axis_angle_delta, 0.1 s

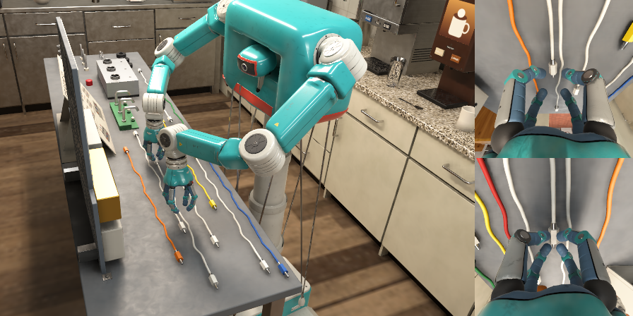R 350 -247 30, 0 0 -100, 60 -80 0, 17, tips 0 -16 122, 15 0 121, 0 15 121, -15 0 121. L 413 111 72, 2 25 -97, -79 -59 -17, 37, tips 0 25 123, 25 0 123, 0 -25 123, -25 0 123. Base. Camera 836 1052 881, -46 -71 -52, -86 51 6

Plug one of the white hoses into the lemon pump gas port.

right position: -0.2 0.1 -0.8; rotation: 0.66 -0.57 0.49 0.1; gripper: 2.5; thumb: 0.0 -0.3 0.1; index: 0.5 0.0 0.1; middle: 0.0 0.5 0.1; ring: -0.5 0.0 0.1
left position: 0.0 0.0 0.0; gripper: 3.7; thumb: 0.0 0.0 0.0; index: 0.0 0.0 0.0; middle: 0.0 0.0 0.0; ring: 0.0 0.0 0.0
base: 0.0 0.0 0.0
